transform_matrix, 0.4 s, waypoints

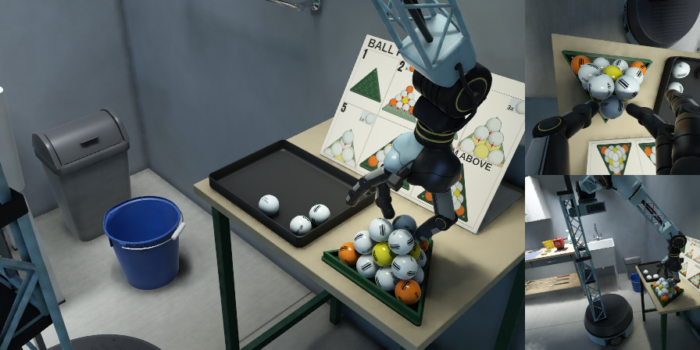R 405 -579 113, 2 14 -99, 17 97 14, 46, tips 0 -35 176, 30 97 175, 0 34 178, -30 97 175. Camera -353 -852 736, 66 51 -56, 59 -80 -3
matrix: -0.985 0.174 0.021 0.405 0.175 0.975 0.140 -0.579 0.004 0.142 -0.990 0.113; gripper: 0.046; thumb: 0.000 -0.035 0.176; index: 0.030 0.097 0.175; middle: 0.000 0.034 0.178; ring: -0.030 0.097 0.175

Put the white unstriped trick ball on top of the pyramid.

matrix: -0.985 0.174 0.021 0.405 0.175 0.975 0.140 -0.573 0.004 0.142 -0.990 0.148; gripper: 0.047; thumb: 0.000 -0.036 0.176; index: 0.030 0.124 0.157; ring: -0.030 0.123 0.158
